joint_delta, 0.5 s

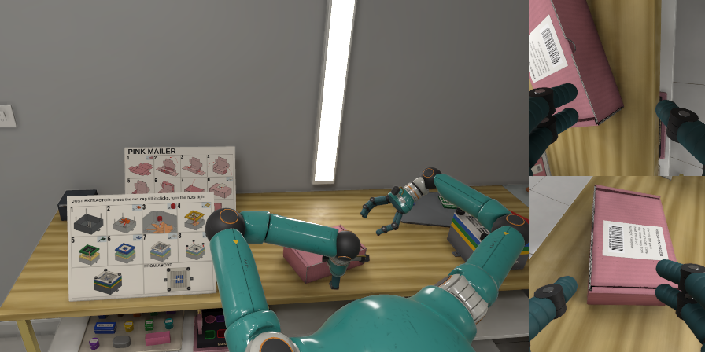R joints 63 98 -30 81 147 -78 -7, 525 -366 160, 15 77 -62, 97 1 25, 66, tips 0 -42 145, 12 40 147, -12 41 147. L joints 137 29 -84 117 68 -78 97, 417 -140 119, 51 -27 -82, -73 37 -57, 65, tips 0 42 146, 12 -41 147, -12 -41 147. Torso joints 346. Base. Camera -354 469 944, 79 -39 -48, -43 -90 3

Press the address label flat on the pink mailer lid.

R500501501490500489497501t500500500i500500500m500500500 L501507504506507496498501t500500500i500500500m500500500 B500500500
